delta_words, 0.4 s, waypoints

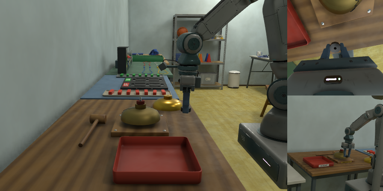R 149 245 843, -1 100 0, 15 0 99, 32. Camera 338, 0 23 97, 100 0 0

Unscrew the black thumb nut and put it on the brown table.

R right 2 down 74 near 1 tipaway 0 close 10
